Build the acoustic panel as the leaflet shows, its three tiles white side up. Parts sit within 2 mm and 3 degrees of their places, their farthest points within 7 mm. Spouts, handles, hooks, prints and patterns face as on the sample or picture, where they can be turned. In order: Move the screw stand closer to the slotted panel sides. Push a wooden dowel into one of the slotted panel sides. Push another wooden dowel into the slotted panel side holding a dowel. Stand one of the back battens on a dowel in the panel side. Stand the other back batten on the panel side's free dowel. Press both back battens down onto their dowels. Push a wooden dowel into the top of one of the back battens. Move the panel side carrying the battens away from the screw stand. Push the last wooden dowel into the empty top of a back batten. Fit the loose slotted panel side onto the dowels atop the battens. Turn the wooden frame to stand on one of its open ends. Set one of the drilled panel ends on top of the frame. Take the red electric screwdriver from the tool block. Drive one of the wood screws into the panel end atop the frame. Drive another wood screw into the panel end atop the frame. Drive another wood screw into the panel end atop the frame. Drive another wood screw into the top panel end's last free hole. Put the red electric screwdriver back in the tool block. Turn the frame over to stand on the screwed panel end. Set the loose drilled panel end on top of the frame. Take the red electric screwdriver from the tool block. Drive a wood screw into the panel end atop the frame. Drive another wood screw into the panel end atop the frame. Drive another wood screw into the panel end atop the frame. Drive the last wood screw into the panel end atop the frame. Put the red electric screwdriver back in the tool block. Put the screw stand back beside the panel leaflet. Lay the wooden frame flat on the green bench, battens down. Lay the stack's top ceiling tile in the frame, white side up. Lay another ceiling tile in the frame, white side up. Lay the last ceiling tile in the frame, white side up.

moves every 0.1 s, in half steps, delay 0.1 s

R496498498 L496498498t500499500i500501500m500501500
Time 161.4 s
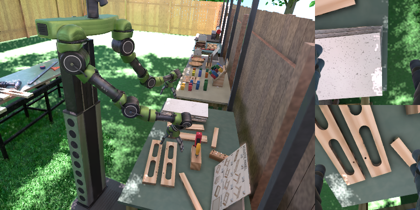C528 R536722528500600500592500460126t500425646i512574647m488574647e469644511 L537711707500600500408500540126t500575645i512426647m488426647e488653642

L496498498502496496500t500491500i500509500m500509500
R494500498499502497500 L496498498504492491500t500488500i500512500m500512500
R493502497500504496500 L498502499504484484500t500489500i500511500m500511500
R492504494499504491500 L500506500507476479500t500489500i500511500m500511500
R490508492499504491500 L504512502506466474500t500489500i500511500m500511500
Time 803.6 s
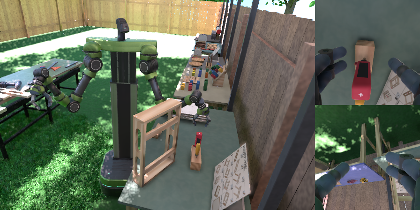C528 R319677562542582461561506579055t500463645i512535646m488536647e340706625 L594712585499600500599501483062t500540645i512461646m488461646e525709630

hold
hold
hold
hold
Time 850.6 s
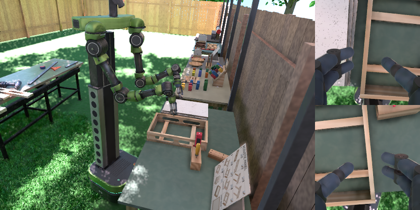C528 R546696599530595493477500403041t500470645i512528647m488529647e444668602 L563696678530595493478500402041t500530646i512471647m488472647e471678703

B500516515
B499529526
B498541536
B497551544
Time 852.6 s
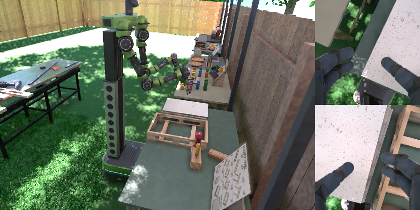C528 R582696701531595504512500401041t500470645i512529647m488529647e485668668 L571696781531595504513500401041t500530646i512471647m488472647e476678772

hold
hold
R495498496498496495500t500497500i500503500m500503500 L497498497500498500500t500502500i500498500m500497500
R496500498495490487500t500489500i500511500m500511500 Lt500511500i500489500m500489500
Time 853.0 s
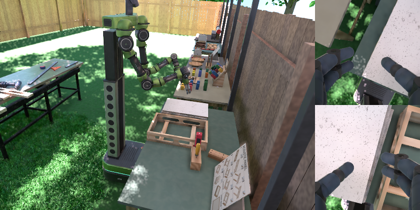C528 R582696701531595504512500401041t500470645i512529647m488529647e485668668 L571696781531595504513500401041t500530646i512471647m488472647e476678772

R493500501489482478500t500481500i500519500m500519500 L497500501499496502500t500519500i500481500m500481500
R493502501486476471500t500475500i500525500m500525500 L497498501499494502500t500525500i500475500m500475500
R491502501483470467500t500473500i500528500m500527500 L498498499499492502500t500527500i500473500m500473500
R490506498482468465500t500473500i500528500m500528500 L496498498497492501500t500527499i500473499m500472499
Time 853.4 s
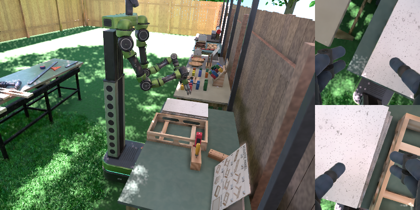C528 R582696701542591502522491403093t500444646i512554647m488554647e481670668 L571696781530595505516500401092t500556646i512446647m488446648e476678772

R488506497480466464500i500519499m500519499 L497500497497492501500t500519499i500480499
R486510497480466464500 L497502497497490503500
R484510496478466463500t500497500 L496504498497490503500
R484512496478466463500 L496506498497488503500
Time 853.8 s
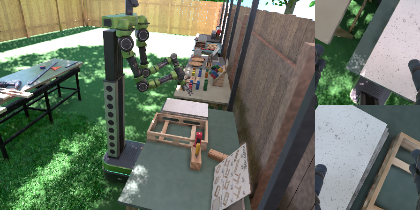C528 R581697701558581502536476410126t500426646i512573647m488573647e473673667 L571696781528596505521499402126t500574645i512426646m488427646e476678772

R484512498478464465500 L496508498497488503500
R482514497478464465500 L496508498497486503500
R482514497477464467500 L496508498498486506500
R483516495477464467500 L496510498498486506500
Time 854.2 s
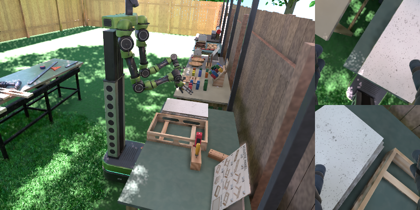C528 R579699700570571505545461420126t500425646i512573646m488573647e465676666 L571698781527596505527497404126t500575645i512426646m488427646e475678772

R483516495476464469500 L496512498496486505500
R481518494476462469500 L496512500497486503500
R481518494476462469500 L496514500497484503500
R481518494476462469500 L496514500497484503500
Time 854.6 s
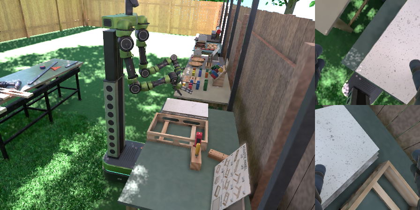C528 R577702700581558512551442437126t500425646i512573646m488573647e458677664 L571700781523597505535496406126t500575645i512426646m488427646e474678771

R480518496475462470500 L496516498497486503500
R481518494475462470500 L496516498497486503500
R479520493475462472500 L496518500496486505500
R481520494475462472500 L494518500498486506500
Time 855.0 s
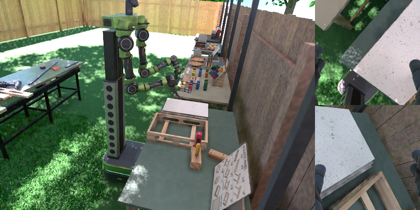C528 R575704700585548521552428453126t500425646i512573646m488573647e452678663 L570702781522598505541495409126t500575645i512426646m488427646e473678771

R479520493472462473500 L494518500498486506500
R481520494472462473500 L494518500497486503500
R481520494472460473500 L496518500497486503500
R481520494474460474500 L496520500497484503500
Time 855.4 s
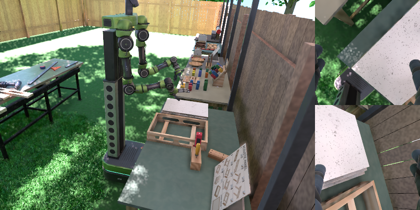C528 R572707699586540532548416475126t500425646i512573646m488573647e447678662 L570705781519598505548495412126t500575645i512426646m488427646e472678771

R481520494473460476500 L496520500497486503500
R481520494473462476500 L494520500496486505500
R481520494471462477500 L494520500496486505500
R481520494471460477500 L494520500496484505500
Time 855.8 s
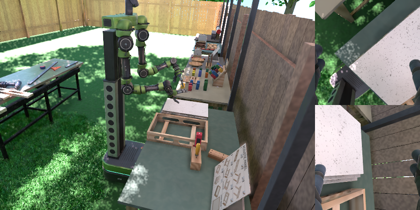C528 R569710698582534546538408499126t500425646i512573646m488573647e445678661 L569709781516599504555494417126t500575645i512426646m488427646e471678770

R481520494471460477500 L494522500497484503500
R481520494471460477500 L496522500497486503500
R481520494470460479500 L496522500497486503500
R481518494472462480500 L496520500498486504500
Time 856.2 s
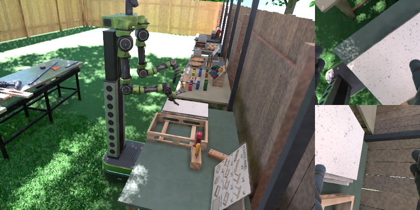C528 R567713698576532556527405518126t500425646i512573646m488573647e443678661 L569712781514599503561494421126t500575645i512426646m488427646e470678770

R486514497477472486500 L496514500498490504500
hold
hold
hold
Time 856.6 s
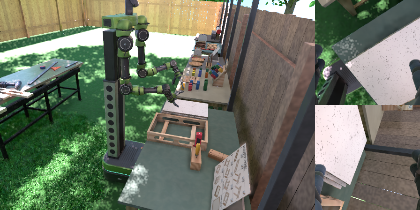C528 R565715698570534563517407532126t500425646i512573646m488573647e443678661 L568714781512599503565495424126t500575645i512426646m488427646e469678770

hold
hold
R493504497492488494500 L496506498500496500500
R488510497483476489500 L496514500497492501500
R484516496475466483500 L494520500497488503500
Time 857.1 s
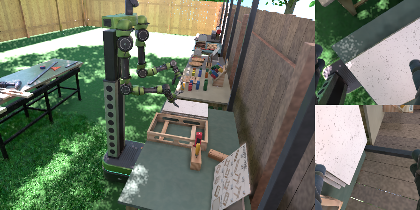C528 R565716698569534564514407534126t500425646i512573646m488573647e443678661 L568715781512599503566495425126t500575645i512426646m488427646e469678770

R483518495471462481500 L496522500496486505500
R483518495468460483500 L496522500496484505500
R483518495468458483500 L494522500496484505500
R483518495467458484500 L494522500497486503500
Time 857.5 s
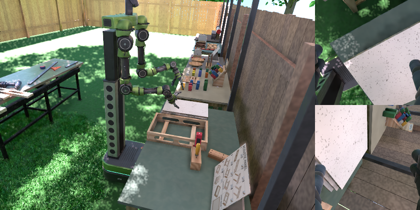C528 R562719697559538571498413549126t500425646i512573646m488573647e443678661 L568718781509600501571494430126t500575645i512426646m488427646e468678769

R483518495467460484500 L493522501497486503500
R483518495467460484500 L496522500497486503500
R483518495467460484500 L495522502497486503500
R484518498467460484500 L496524500498486506500
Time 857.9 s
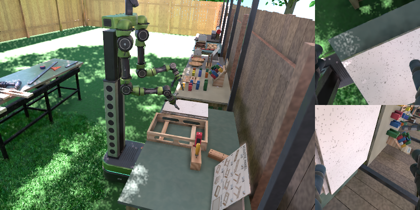C528 R560722697546547575479423560126t500425646i512573646m488573647e444678661 L567722782507600500576495436126t500575645i512426646m488427646e467678769

R484518498467460486500 L494524500498486506500
R484518498467460486500 L494524500498486506500
R484518498467460486500 L496522500497484503500
R484518498467460486500 L494524500497486503500
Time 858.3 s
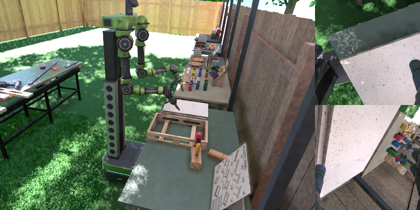C528 R557725696534557575461436566126t500425646i512573646m488573647e445678661 L567725782504600499581496441126t500575645i512426646m488427646e467678769

R484518498466460488500 L496524500497486503500
R484516498466460488500 L495524502497486503500
R484516498466460488500 L495524502497486503500
R484518498465460490500 L495524502496484505500
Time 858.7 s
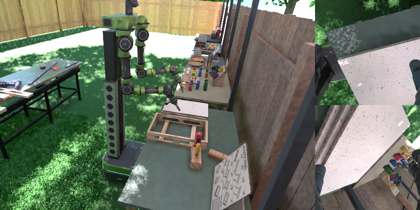C528 R555728696523568570443451566126t500425646i512573646m488573647e446678661 L566729782503600497585496448126t500575645i512426646m488427646e466678769

R483518499465460490500 L496524500496486505500
R483518499465460490500 L496524500496484505500
R483518499465460490500 L494526500497486503500
R483520499463460489500 L494526500497486503500
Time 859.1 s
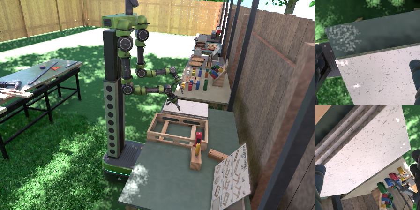C528 R552731696513579560427466560126t500425646i512573646m488573647e447678662 L566733782500600495589498455126t500575645i512426646m488427646e466678769

R485520500463460489500 L494526500498486504500
R483520499463460491500 L496524500498488504500
R485520500464460492500 L496524500498488504500
R485520500464460492500 L497522501497490503500
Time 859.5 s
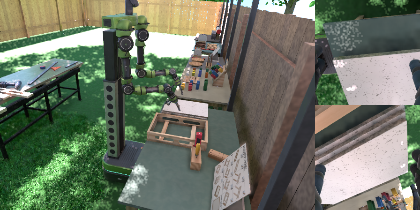C528 R550735695506589546414481548126t500425646i512573646m488573647e447678662 L565737782499600494592499461126t500575645i512426646m488427646e466678769

R485520500464460492500 L496522500497490503500
R483522499464462494500 L496520500497492501500
R482524501464462494500 L496520500499492502500
R484526502464464494500 L496518498499494502500
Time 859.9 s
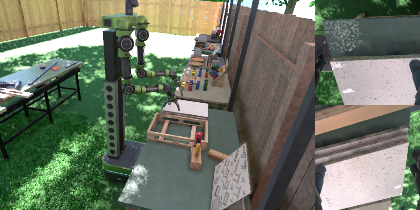C528 R548738695502596529406492532126t500425646i512573646m488573647e447678662 L565741782498600492594500466126t500575645i512426646m488427646e466678769

R485526500466466493500 L498516499
R487526501472472495500 L498512499
R489524500480478496500 L498510499500498500500
R494518500488486497500 L498506499
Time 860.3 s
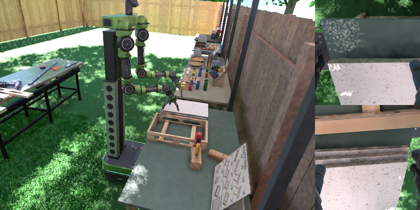C528 R546742695501599513401499516126t500425646i512573646m488573647e446678662 L565743782497600492595500468126t500575645i512426646m488427646e467678769

hold
hold
hold
hold
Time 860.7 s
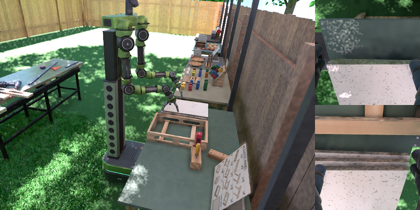C528 R546744695501600509401500511126t500425646i512573646m488573647e446678662 L565744782497600492595500468126t500575645i512426646m488427646e467678769

hold
R498516504499500502500 L496516498
R499532508 L497532497498500499500
R500548511 L496548494
R500550511 L497550492
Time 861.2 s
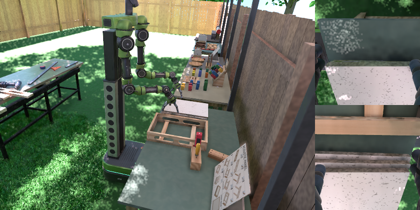C528 R545748696500600509401499511126t500425646i512573646m488573647e448678663 L565748782497600492595500468126t500575645i512426646m488427646e467678769

R501538513 L495538487
R501522518 L494522482
R502508522 L492508477
R502502522 L491502475
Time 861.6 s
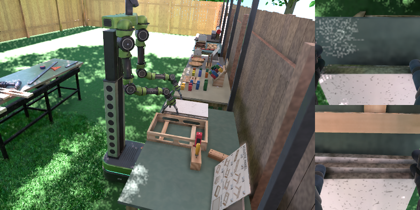C528 R546753698500600509401499511126t500425646i512573646m488573647e450678664 L564753780497600491595500468126t500575645i512426646m488427646e467678769

R503500523 L493500475
R503498523 L493500475
R503498523 L492500477
R504498521 L491500479
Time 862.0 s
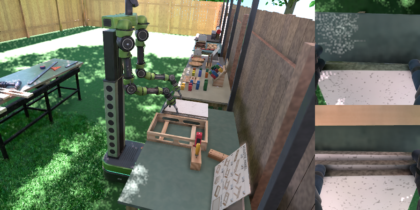C528 R546753699501600507401500514126t500425646i512573646m488573646e451678665 L564753778498600493596500471126t500573646i512426646m488427646e466678769

L491500479497506501500t500502500
hold
hold
hold
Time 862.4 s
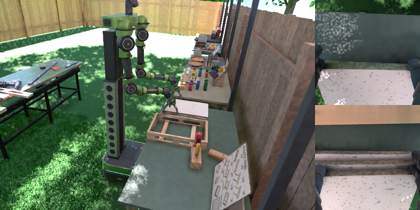C528 R546753700501600507401500514126t500425646i512573646m488574646e451678665 L564752778499600493596499472126t500573647i512426646m488426646e465678769

R503482519503492499500 L491486481t500503499m500500501
R503466519503492497500t500501500 L491470481496506500500t500503498
R503444519502492494500m500500501 L491448481494506498500t500504498
R505426519m500499501 L490432483495506496500
R505418519504492491500t500498499 L490426483494506493500t500507497m500504501
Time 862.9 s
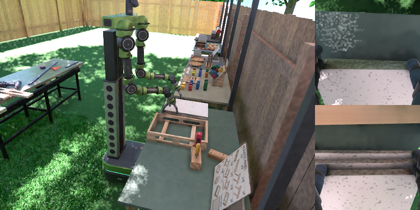C528 R546750699501600506401500515126t500428646i512573646m488576646e450678664 L564748778499600493596499471126t500571647i512426646m488424646e464678768

R505420519504492491500m500496501 L490428483
R505430519504492491500t500497498 L492438482t500508496m500504501
R505442519t500496498m500495501 L492452482493506495500m500504501
Rm500495502 L492468482t500508496
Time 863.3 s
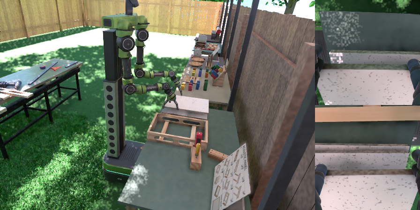C528 R546739700503600506401502515126t500427646i512573646m488575646e448678663 L564737778501600493596497471126t500573646i512426646m488426646e462678768

R505472519 L492482482
Rt500497499 Lm500503501
Rm500496502
hold
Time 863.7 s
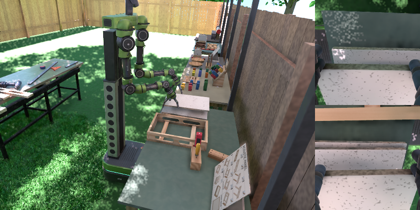C528 R546737700503600506401502515126t500425645i512573646m488574647e448678663 L564736778501600492596497471126t500574645i512426646m488427646e462678768

Lm500502501
hold
B499495500
B498486500
Rt500498500 B497475500
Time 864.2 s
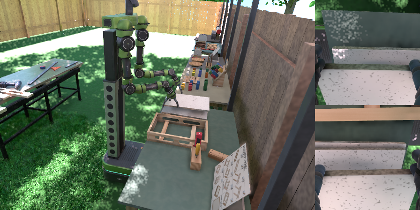C528 R545737699503600505401502514126t500425645i512573646m488573647e447678661 L563736777501600492596497471126t500574645i512426646m488427647e461678766

Rm500497501 Lm500501501 B497464500
B495454500
Lt500507497 B494446500
R505490515t500498499 Lt500507498 B493440500
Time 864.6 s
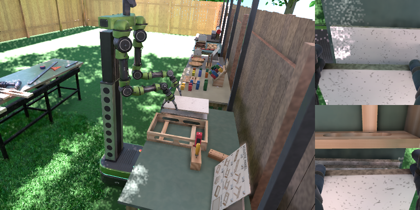C528 R540737681503600506401502514126t500425646i512573646m488573647e441678645 L557736760501600492596497472126t500574645i512426646m488427647e455678749

B493435500
B492431500
B492429499
Rt500498498 B492428499
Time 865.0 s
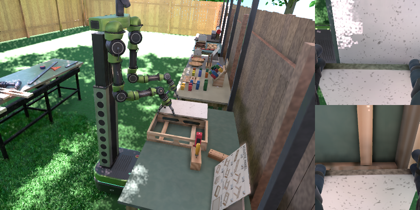C528 R531737655503600506401502515126t500426646i512573646m488573647e432678618 L548736733501600492596497471126t500575646i512426646m488427647e446678723

Lt500507496 B492429500
B492431500
Rm500497501 B493436500
Lm500501500 B494442500
